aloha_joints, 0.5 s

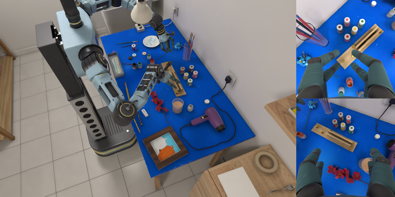R joints 23 74 -41 129 52 -55 119, 465 -234 208, 51 24 -82, 41 -91 -1, 112, tips 19 -66 131, 19 66 131, -19 66 131, -19 -66 131. L joints 88 24 -107 79 87 -44 99, 593 28 188, 32 -34 -88, -74 -67 0, 27, tips 18 21 131, 19 -22 131, -19 -21 131, -19 21 131. Torso joints 760. Base. Camera 101 -955 1185, 17 54 -83, 93 -36 -5
[1.532, 0.422, -1.875, 1.375, 1.512, -0.766, 1.736, 0.24, 0.018, 0.021, 0.131, 0.019, -0.022, 0.131, -0.019, -0.021, 0.131, -0.019, 0.021, 0.131, 0.399, 1.286, -0.711, 2.245, 0.904, -0.964, 2.079, 1.00, 0.019, -0.066, 0.131, 0.019, 0.066, 0.131, -0.019, 0.066, 0.131, -0.019, -0.066, 0.131, 0.760, 0.000, 0.000, 0.000]

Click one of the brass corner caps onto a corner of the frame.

[1.439, 0.393, -1.886, 1.287, 1.493, -0.701, 1.678, 0.25, 0.018, 0.022, 0.131, 0.019, -0.022, 0.131, -0.019, -0.022, 0.131, -0.019, 0.022, 0.131, 0.399, 1.285, -0.711, 2.245, 0.904, -0.964, 2.078, 1.00, 0.019, -0.066, 0.131, 0.019, 0.066, 0.131, -0.019, 0.066, 0.131, -0.019, -0.066, 0.131, 0.760, 0.000, 0.000, 0.000]
